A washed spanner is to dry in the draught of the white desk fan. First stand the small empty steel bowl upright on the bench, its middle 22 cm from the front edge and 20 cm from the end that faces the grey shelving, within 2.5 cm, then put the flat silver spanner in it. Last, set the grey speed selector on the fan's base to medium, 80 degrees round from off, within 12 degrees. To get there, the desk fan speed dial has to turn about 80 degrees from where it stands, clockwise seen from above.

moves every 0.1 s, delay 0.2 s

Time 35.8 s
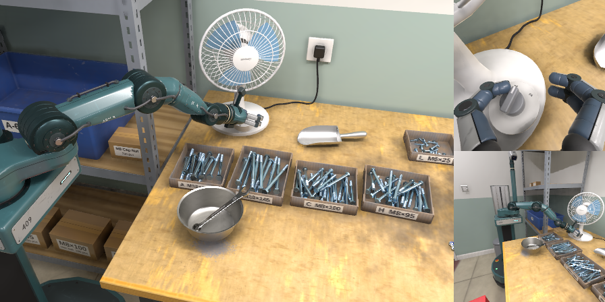C537 R521686542565544562569500428044t500470608i510529609m490529609e447627477

hold
hold
hold
hold
hold
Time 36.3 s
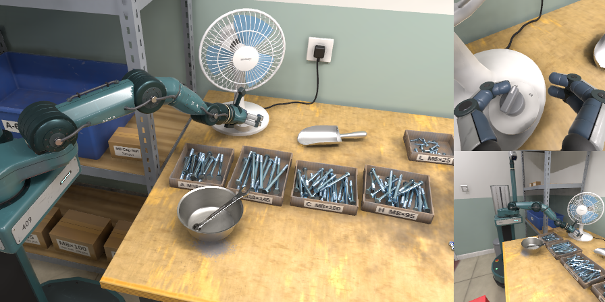C537 R521686542565544562569500428044t500470608i510529609m490529609e447627477

hold
hold
hold
hold
hold
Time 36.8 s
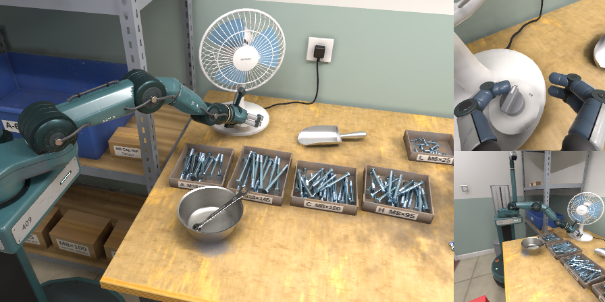C537 R521686542565544562569500428044t500470608i510529609m490529609e447627477

hold
hold
hold
R498493500t500496503i500506505m500506505
R495488499t500492509i500514514m500514514
